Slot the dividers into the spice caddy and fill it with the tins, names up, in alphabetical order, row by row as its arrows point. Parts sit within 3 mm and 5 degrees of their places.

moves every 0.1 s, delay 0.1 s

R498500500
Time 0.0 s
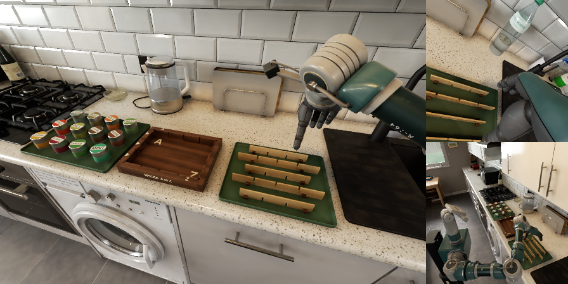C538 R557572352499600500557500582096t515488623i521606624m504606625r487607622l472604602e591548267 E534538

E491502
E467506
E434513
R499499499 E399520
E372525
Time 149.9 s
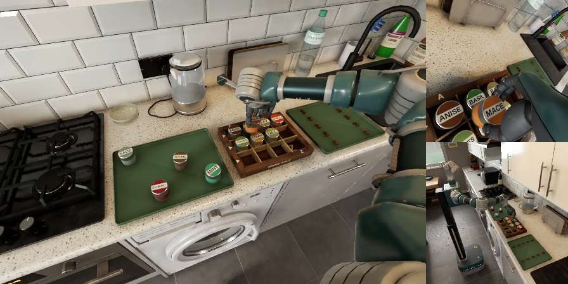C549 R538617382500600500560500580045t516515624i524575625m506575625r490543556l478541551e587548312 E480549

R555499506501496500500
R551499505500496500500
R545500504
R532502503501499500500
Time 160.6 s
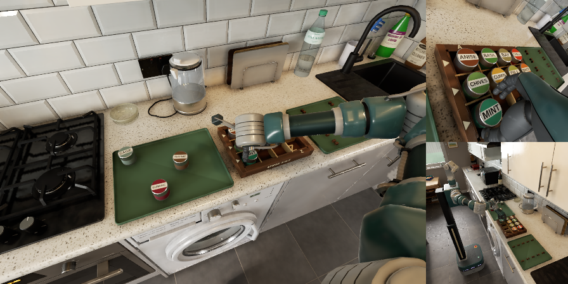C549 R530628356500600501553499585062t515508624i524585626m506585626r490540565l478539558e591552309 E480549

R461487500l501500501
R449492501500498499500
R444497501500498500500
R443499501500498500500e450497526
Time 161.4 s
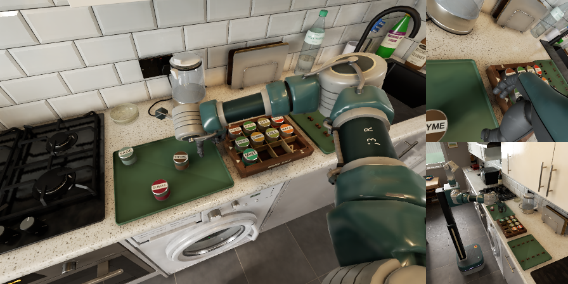C549 R491624357501600500548500588065t515507624i524587626m506587626r490540566l479539560e560550327 E480549

R441499501501498501500
R441499501501497501500
R442499501501497500500
R442499501500497500500
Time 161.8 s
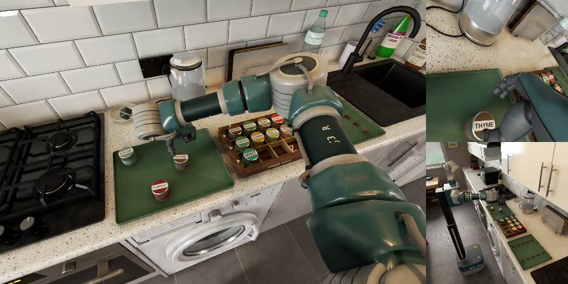C549 R468624358500600500545500589065t515507624i524587626m506587626r490540566l479539560e539552330 E480549

R441499501
R441499501501498501500
R441499501501497500500
R444499501501497500500
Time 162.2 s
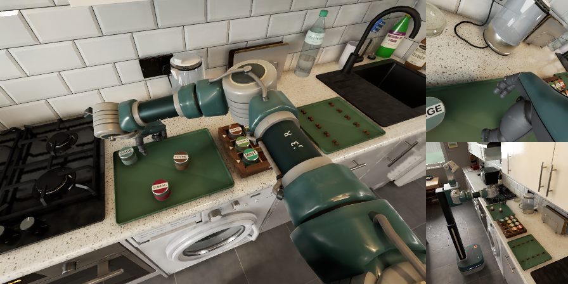C549 R441624359501600500542500591065t515507624i524587626m506587626r490540566l479539560e511555327 E480549

R448500501501498501500e451513480
R458501501e461521481
R471503500501499501500e473522485
R485504500e484518490
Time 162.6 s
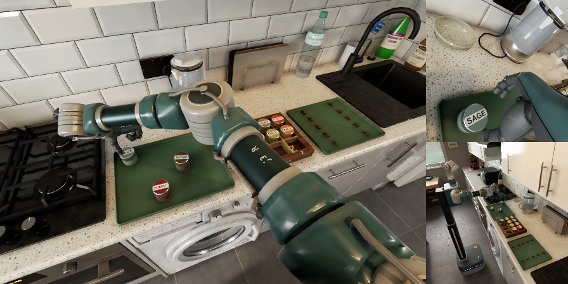C549 R425625359500600499541500591065t515507624i524587626m506587626r490540566l479539560e498559321 E480549

R495501500
R500500499
hold
hold
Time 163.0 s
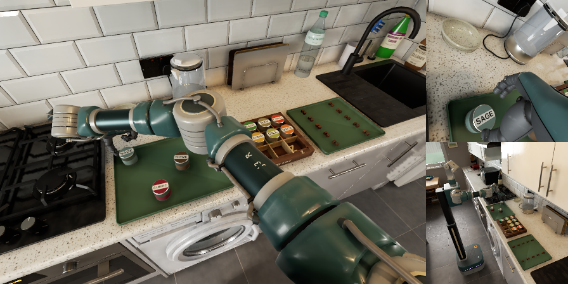C549 R423626359500600500540500592065t515507624i524587626m506587626r490540566l479539560e494564318 E480549

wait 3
R501500499
hold
hold
R500499499
hold
R500500498
R499503496
R499507493500501500500e496511497
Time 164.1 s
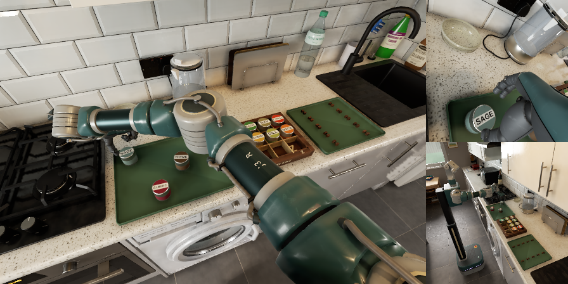C549 R423626359500600500540500592065t515507624i524587626m506587626r490540566l479539560e494564319 E480549

R498513491500502500500e495517495
R498518491t500503500i500499500m500497500e494518494
R498517495t500505500i500497500m500495500
R500512498i500496500m500495500
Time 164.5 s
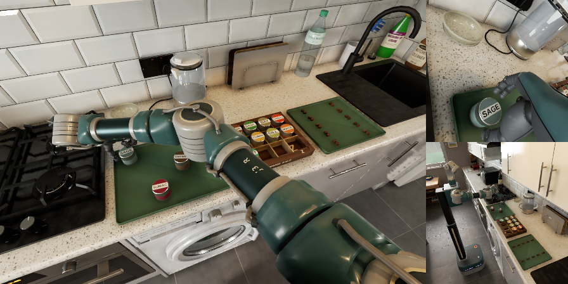C549 R422631357500600500542500591063t515508624i524586626m506585626r490540566l479539560e493569317 E480549

R501507499t500504500i500496500m500495500
Rt500504500i500496500m500495500
Rt500504500i500496500m500495500
Rt500504500i500495500m500494500
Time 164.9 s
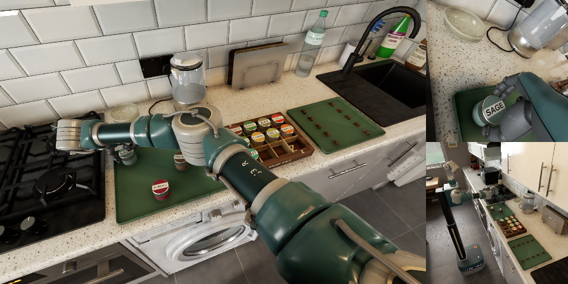C549 R422634357500600500542500591052t515513624i524581626m506579626r490540566l479539560e493571316 E480549

Rt500504500i500495500m501500500
Rt500499500i500495500
Rt500501500i500499500m500498499
Rt501507499i500496499m500494499r500500499l500500499
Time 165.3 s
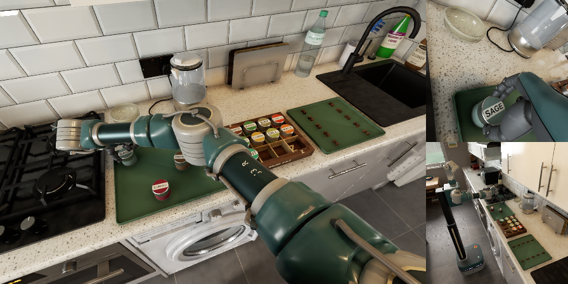C549 R422634357500600500542500591049t515514625i524577626m507578626r490540566l479539560e493571317 E480549

Rt501515498i499494499m500491498r500500497l500500497
Rt501519497i499492499m500491498
Ri499492499r500500497l501501497
Rt501519497i499491499m499490498r500500497
R500498499r500500497l501501498
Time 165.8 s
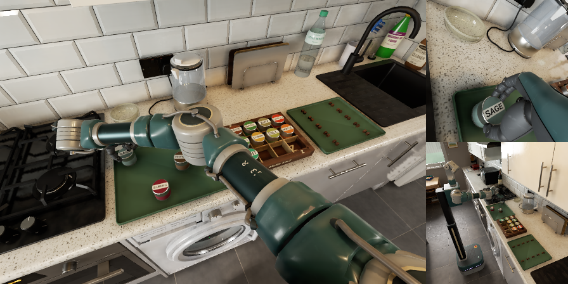C549 R422634357500600500542500591045t515516624i524576626m507576625r490540563l479539556e493571316 E480549

R500491499r500500497l500500498
R500483499
R501472499i499491498r500501497l500500498
R503467499
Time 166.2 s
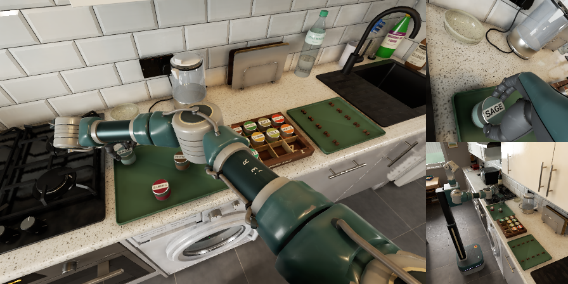C549 R422631357500600500542500591045t515516624i524576626m506575626r490540560l479540554e493569317 E480549

R511468499
R523475499500501499500r500501498l500501499
R540484500
R552491500500502500500
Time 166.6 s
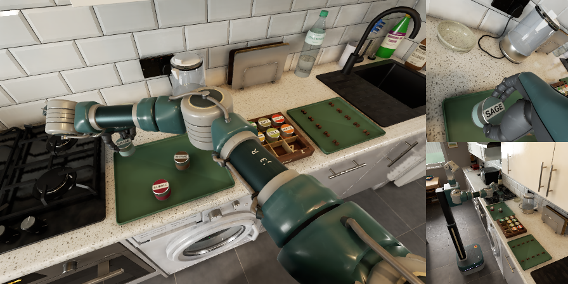C549 R428618357500600500542499591045t515515624i524575625m506575626r490541557l479541552e503561323 E480549

R559497500499502500500r499501499l500501499e556502519
R559499500499502500500
R558500500499502500500
R558500500499502499500
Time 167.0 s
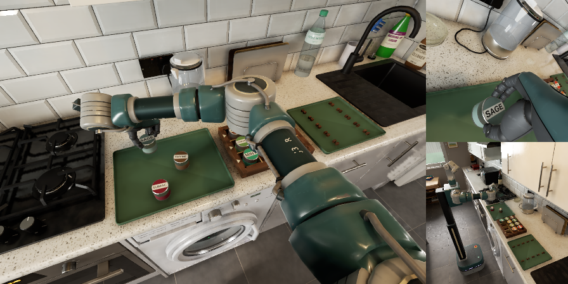C549 R448616357500600500544500590045t515515624i524575625m506575626r490542556l478542551e520561328 E480549

R558500500499502499500
R558500500500502499500
R558500500500503500500
R557500500
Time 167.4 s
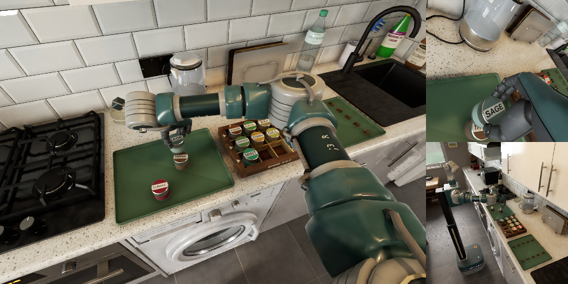C549 R471616358500600500547500589045t515515624i524575625m506575626r490542556l478542551e542560330 E480549

R557499500499502500500
R557499500500502499500
R557499500500502499500
R557499500500502500500
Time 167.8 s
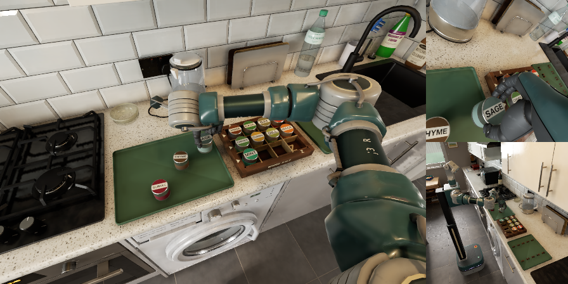C549 R495616359500600500549500587045t515515624i524575625m506575626r490542556l478542551e564559325 E480549

R557499500499502500500
R557500500500502500500
R557500500500502499500
R556500500500502499500
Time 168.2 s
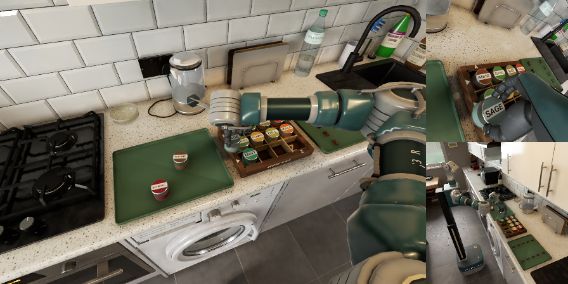C549 R518616359500600500552500586045t515515624i524575625m506575626r490542556l478542551e584558315 E480549

R553500500500502500500
R547501500500502500500
R534502500
R521503500
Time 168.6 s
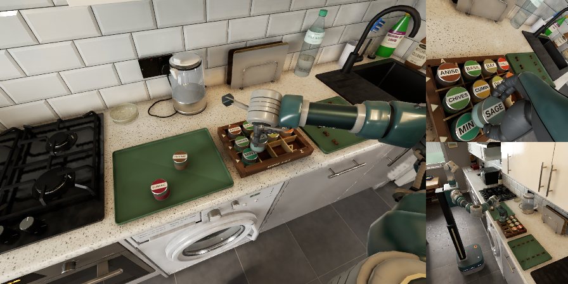C549 R539617360500600500554500584045t515515624i524575625m506575626r490542556l478542551e600557301 E480549

R509502500
hold
hold
hold
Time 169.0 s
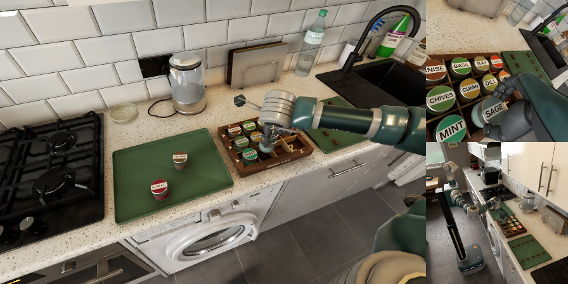C549 R545618360500600500554500584045t515515624i524575625m506575626r490542556l478542551e603557297 E480549

hold
hold
R498499498
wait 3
R500506500t500519497m501491497r500501500
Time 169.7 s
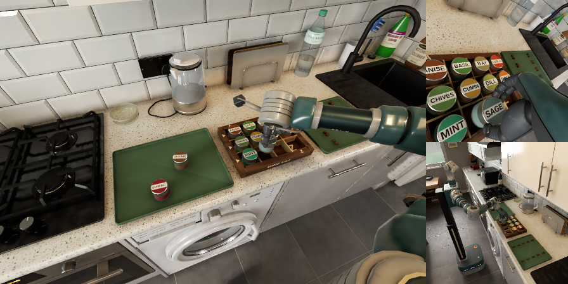C549 R545618360500600500554500584045t515515624i524575625m506575626r490542556l478542551e603557297 E480549

R501514501500499499500
R501522501
R501525500
R500525498
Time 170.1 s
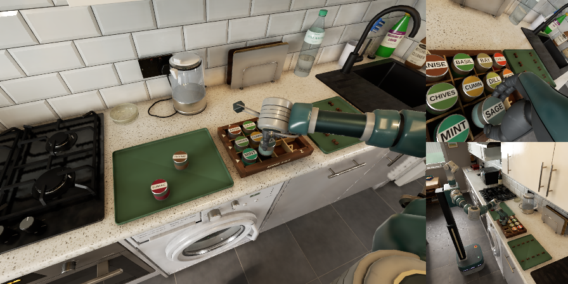C549 R546624361501600500553500585045t514515624i524575625m507576625r490543556l478542551e602558298 E480549

R500521498
R500514499
R500508499t501514498i499494499m500493498
R499502499t500505500i500498500m500497500
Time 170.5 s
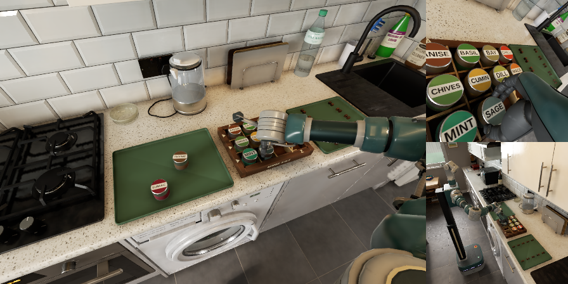C549 R546632361501600500553499584045t514515624i524575625m507576625r490543556l478542551e601560299 E480549

R499499498t500499500i500501500m500501500
R499498498t500499500i500501500m500501500
R499498499500500499500t500499500i500502500m500502500
Rt500498500i500502500m500502500
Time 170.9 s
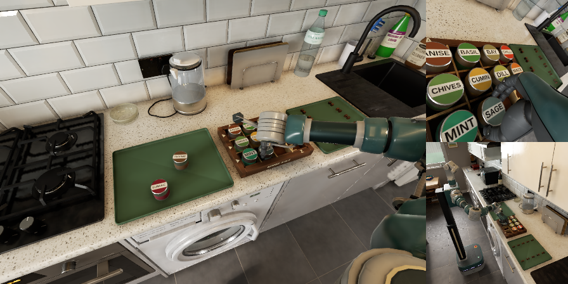C549 R546632361501600500553499585049t514513625i524577625m507577626r490543556l478542551e601561299 E480549

R499499499t500495500i500506500m500506500r500499501l500499501
Rt501495500i500507500m500507500r500499502
Rt501497500r500498506l501498505
Rr500499504l501499503
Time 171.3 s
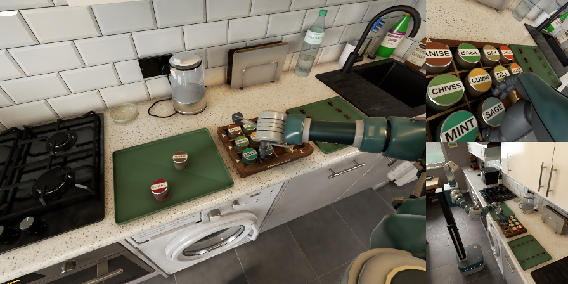C549 R546632361502600500553499585061t514508625i524584625m507584626r490541559l478540553e601561299 E480549

R499495498r500499507l501499505
R499488499l500499504
R496482498r500499503l500499504
R491481495t500501500r500500501
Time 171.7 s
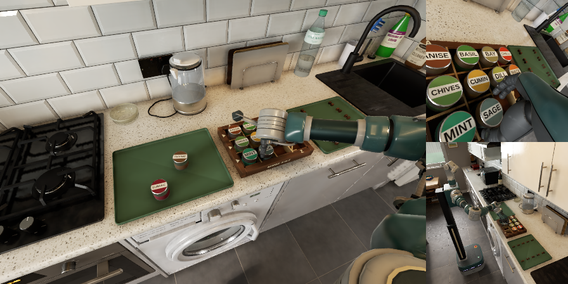C549 R546630361502600500553499585062t515508625i524584625m507585626r490540565l478539558e601560299 E480549

R480484490t500498500i500503500m500502500r500500501
R466489484500501500500
R454493480e476501526
R448497477500502500500
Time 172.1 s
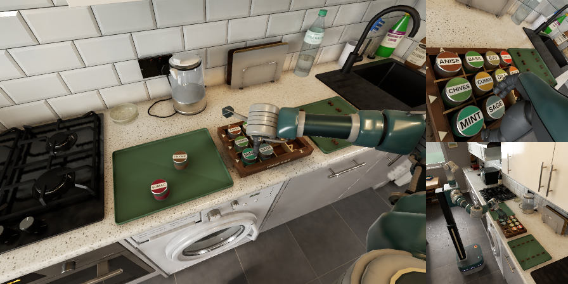C549 R533624356502600500554499584065t515507625i524587625m507587626r490540566l478539560e595560305 E480549

R447498476
R446500474500502500500
R447500475500502500500
R446500475500502501500e450503528
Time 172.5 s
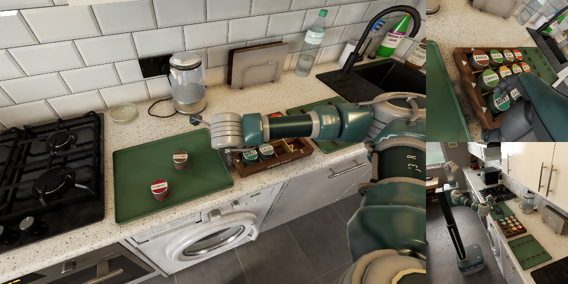C549 R515623347502600501556499583066t515506625i524587625m507587626r490540566l478539560e584562315 E480549

R446499476500502501500e446491527
R446499476500502500500e438481525
R447499476499502500500e437474521
R447499476500502500500e433473516
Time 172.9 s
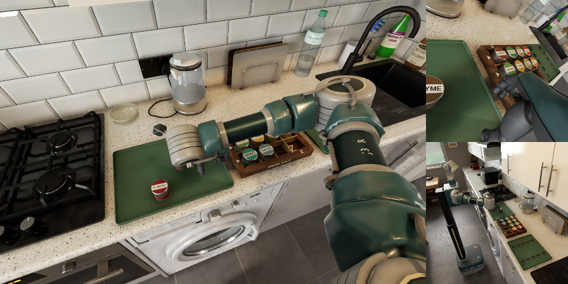C549 R493624338501600500558499581066t515506625i524587625m507587626r490540566l478539560e561561326 E480549

R448499476500502500500
R447498476500502500500
R449502476
R453501479500501501500
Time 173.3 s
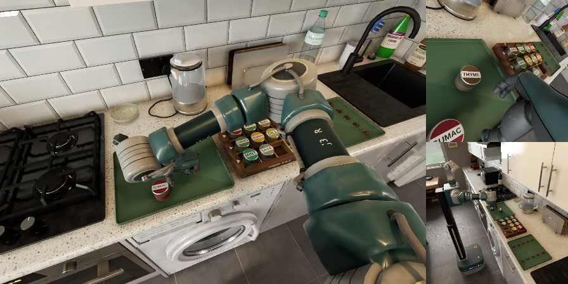C549 R472624329501600500561499580066t515506625i524587625m507587626r490540566l478539560e535555331 E480549

R461501483500501501500
R473502488
R485502492
R494501496
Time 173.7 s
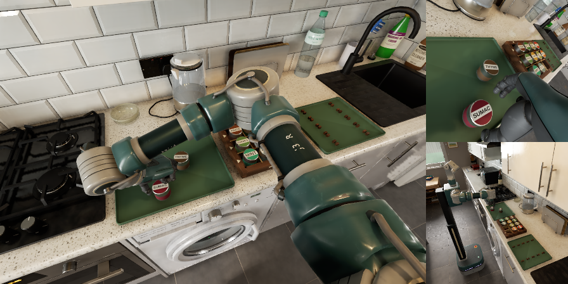C549 R459625323500600500561500579066t515506625i524587625m507587626r490540566l478539560e519558329 E480549

hold
hold
R499504500
R499510501501499500500e496497499
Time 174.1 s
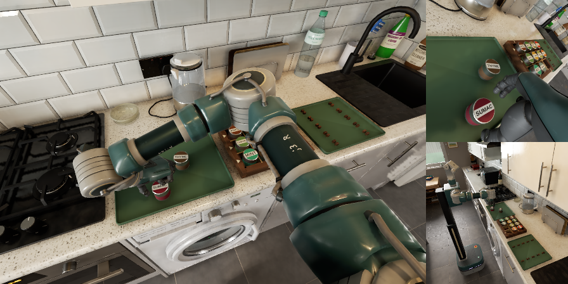C549 R457625323500600500561500579066t515506625i524587625m507587626r490540566l478539560e517559328 E480549

R499517502e495496499
R499519502500498500500t500502500i500497500m499497500e496499499
R500518500t500504500i500495500m499495500e497504499
R500513499m500495500e498507499
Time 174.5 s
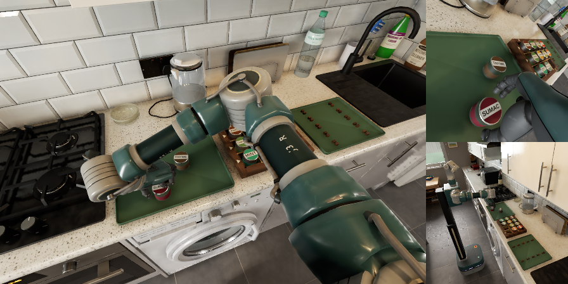C549 R457632324500600500560500580063t515507625i524586625m506585626r490540566l478539560e516558328 E480549

Rt500504500i500495500m500495500e500503500
Rt500504500i500495500m500495500
Rt500504500i500495500m500495500
Rt500504500i500495500m500495500
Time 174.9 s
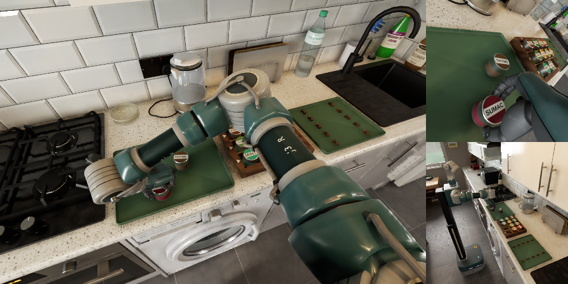C549 R457634324500600500560500580052t515512625i524579625m506579626r490540566l478539560e515559328 E480549

Rt500504500i500495500m500494500
Rt500499500i499500500m500498500
Rt501507500i499498500m500498499r500500499l501500499
Rt501514498i499495499m500495498r500500497l501501497
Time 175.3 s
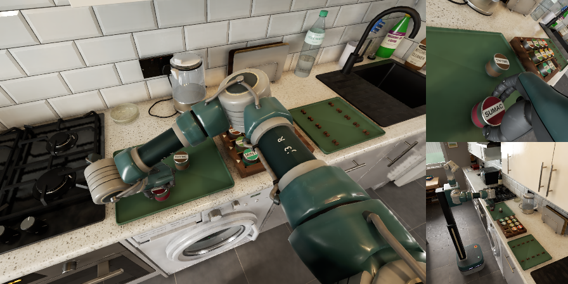C549 R457634324500600500560500580048t515512625i524577626m506575626r490540566l478539560e515559328 E480549

Rt501519497i499492499m500492498
Rt501517497i499491498r500500497l501500497
Rt501518497i499489498m500490497r500500497l500500498
Rl500500498
Rr500500497l500500498
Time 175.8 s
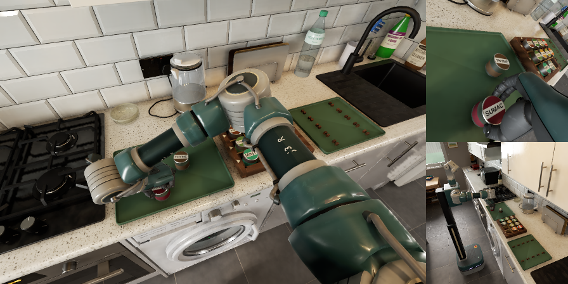C549 R457634324500600500560500580045t515515624i524576625m506575625r490540562l479539556e515559328 E480549

hold
R499493499r500501497l500501498
R499484499
R500472499
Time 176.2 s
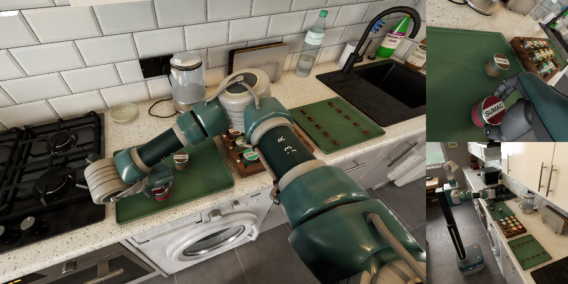C549 R457633324500600500560500580045t515515624i524576625m506575625r490540559l479540553e515558328 E480549

R502466500r500501498l500501498
R510467503e510464501
R521474508e518460501
R536482513r499502499e533464502
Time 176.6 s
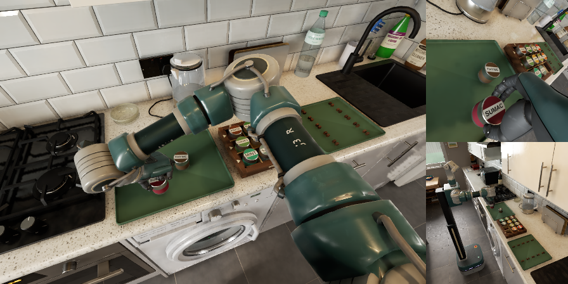C549 R459622324500600500559500580045t515515624i524576625m506575625r490542556l478541551e518549328 E480549

R547490517e548478503
R553496520500499500500
R554499520
R553499520500499500500
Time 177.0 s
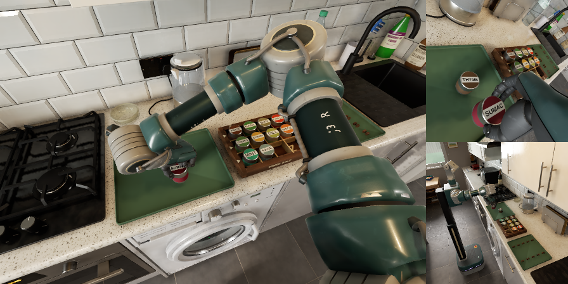C549 R476617331500600500559500581045t515515624i524576625m506575625r490543556l478541551e535539329 E480549

R552499519500499499500
R552499520500498499500
R553500520e563505482
R553500520500499500500
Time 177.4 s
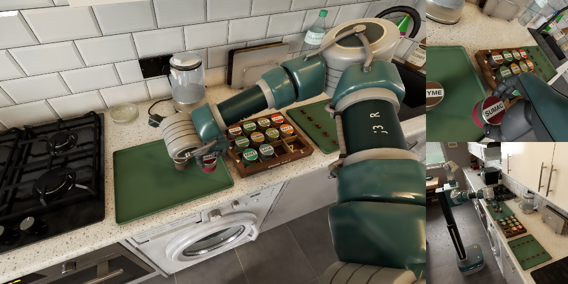C549 R497617340500600500557500582045t515515624i524576625m506575625r490543556l478541551e559538326 E480549

R552499520
R552499520500499500500
R552499520
R552500520501499500500e550516464
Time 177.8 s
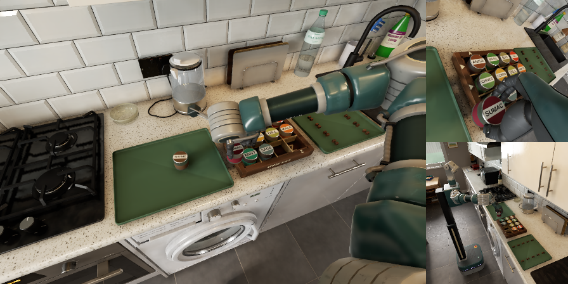C549 R522616350500600499556500583045t515515624i524576625m506575625r490543556l478541551e587541312 E480549

R552499521501499500500
R553500521501499500500
R552500521501499500500
R548500519
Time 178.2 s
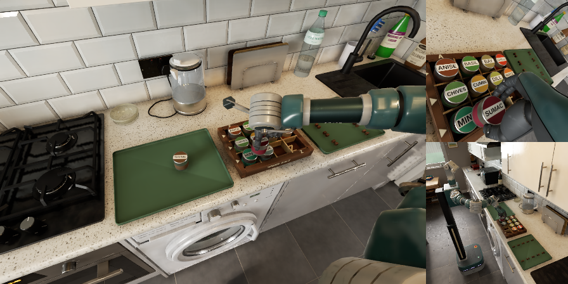C549 R541617358500600500555500583045t515515624i524576625m506575625r490543556l478541551e599547301 E480549

R542500516501499500500
R531502512
R520503507
R508502503
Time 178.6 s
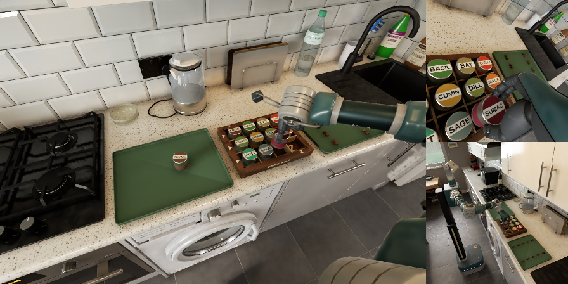C549 R558618365500600500554500584045t515515624i524576625m506575625r490543556l478541551e607551290 E480549

R502500500
hold
hold
R499506499
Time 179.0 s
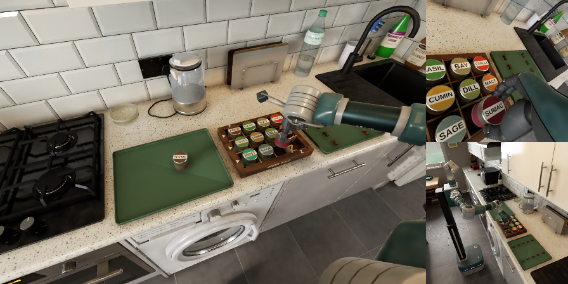C549 R561618366500600500554500584045t515515624i524576625m506575625r490543556l478541551e608551289 E480549

R500514500500500499500t500518497i499490499m500491498
R500523500
R500526500
R500526498
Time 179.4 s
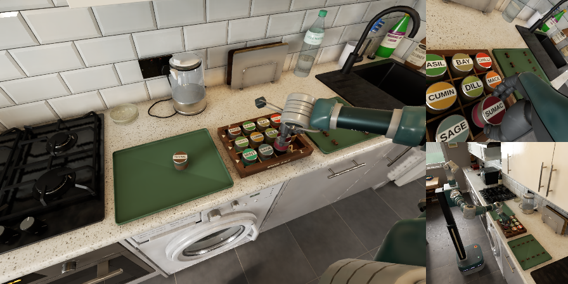C549 R561625366501600500554499584045t514515624i524576626m506575625r490543556l478541551e607552291 E480549

R500522498
R500515498
R499508499t501514498i499493499m500493498
Rt500505500i500498500m500497500
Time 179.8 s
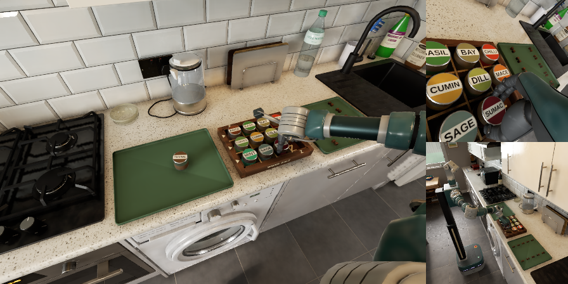C549 R561633366501600500554499584045t514515624i524576626m506575625r490543556l478541551e605553293 E480549

R499499498t500499500i500501500m500501500
Ri500501500m500501500
Rt500499500i500502500m500502500
Rt500498500i500502500m500502500
Rt501495500i500507500m500507500r500499501l500499501
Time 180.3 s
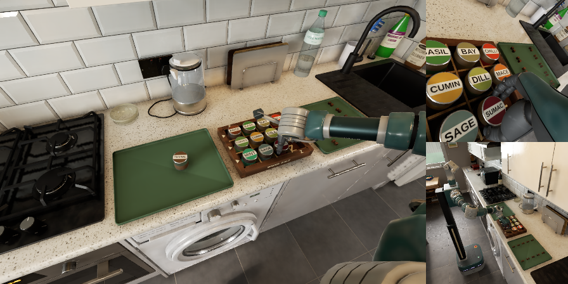C549 R561634366501600500554499584050t513513625i524578626m506577626r490543556l478541551e605553293 E480549

R500499499t501494500i500507500m500508500r500499502
Rt501497500r500498506l500499504
Rm500502500r500499504l501499504
R500499499r500499507l501499506
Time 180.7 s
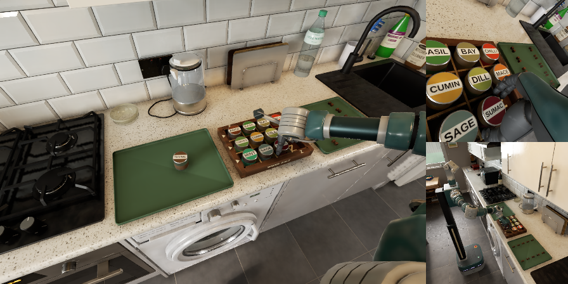C549 R561634366501600500554499584062t514508625i524585626m506585626r490541560l478540554e605553293 E480549

hold
Rr500499503l501500504
Rr500500502
Rr500500501
R499499499
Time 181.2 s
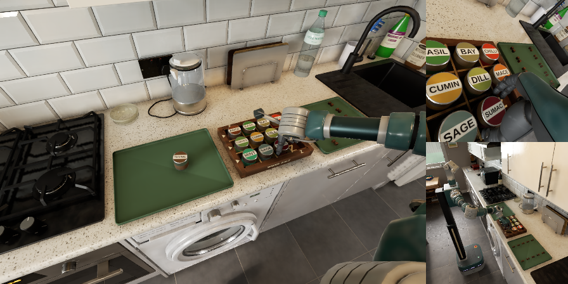C549 R561634366501600500554499584062t514508625i524585626m506585626r490540566l479539560e605553293 E480549

R499495499
R499488499
R497483498
R492480497
R480482496500501500500t501498500i499502500m500502500
